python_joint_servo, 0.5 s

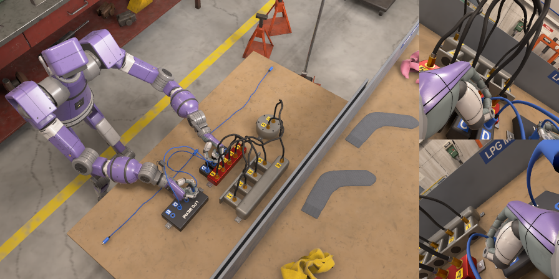R joints 62 0 -28 67 7 -34 92, 709 50 70, 44 80 -40, 84 -53 -13, 0, tips 17 38 106, 19 52 108, 6 44 63, -10 43 56. L joints 58 35 -33 78 49 -22 70, 691 179 79, 46 -79 -41, -87 -50 0, 0, tips 16 -39 105, 19 -52 108, 7 -45 62, -10 -43 56. Torso joints 444. Base. Camera 1274 -490 1639, -36 41 -84, 77 64 -3
right.servo_j([1.075, -0.008, -0.497, 1.168, 0.118, -0.601, 1.607])
right.gripper.move(0.000)
right.move_thumb(0.017, 0.038, 0.106)
right.move_index(0.019, 0.052, 0.108)
right.move_middle(0.006, 0.044, 0.063)
right.move_ring(-0.010, 0.043, 0.056)
left.servo_j([1.014, 0.607, -0.579, 1.353, 0.862, -0.384, 1.216])
left.gripper.move(0.000)
left.move_thumb(0.016, -0.039, 0.105)
left.move_index(0.019, -0.052, 0.108)
left.move_middle(0.007, -0.045, 0.062)
left.move_ring(-0.010, -0.043, 0.056)
torso.move(0.444)
base.move(0.000, 0.000, 0.000)

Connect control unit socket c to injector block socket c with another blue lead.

right.servo_j([1.047, 0.025, -0.493, 1.223, 0.141, -0.617, 1.594])
right.move_thumb(0.021, 0.059, 0.092)
right.move_index(0.024, 0.032, 0.092)
right.move_middle(0.006, 0.044, 0.064)
right.move_ring(-0.010, 0.042, 0.056)
left.move_thumb(0.021, -0.059, 0.092)
left.move_index(0.024, -0.032, 0.092)
left.move_ring(-0.010, -0.042, 0.056)
